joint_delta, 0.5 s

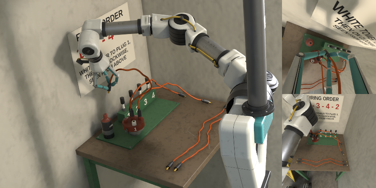R joints 115 32 -113 58 -98 96 -50, 707 -361 257, 11 -48 -87, -36 -84 42, 12, tips 0 -20 199, 7 4 198, -8 5 198. Torso joints 357. Base. Camera -255 1058 1125, 44 -76 -48, -89 -43 -13

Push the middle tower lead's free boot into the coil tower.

R463449499457502479285488t500510497i490492496m509494497 B500500500
